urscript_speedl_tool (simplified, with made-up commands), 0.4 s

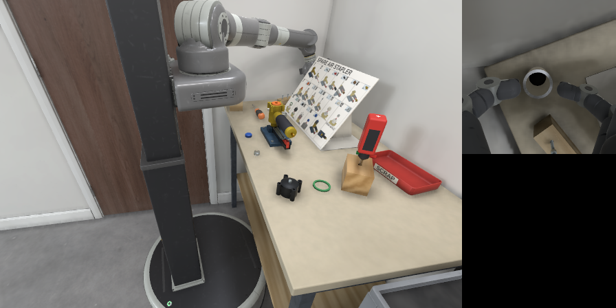R 476 417 1275, 33 94 -8, -24 0 -97, 46, tips 0 -35 158, 30 123 159, 0 34 160, -30 123 159. Base. Camera 1295, -1 54 84, 100 1 0

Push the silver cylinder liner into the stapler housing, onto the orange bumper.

speedl(in_tool([0.000, 0.000, 0.000, 0.00, 0.00, 0.00]), a=5)
rq_move(203)
set_thumb([0.000, 0.018, 0.000])
set_index([0.000, 0.000, 0.000])
set_middle([0.000, -0.016, 0.000])
set_ring([0.000, 0.000, 0.000])
set_base([0.000, 0.000, 0.000])
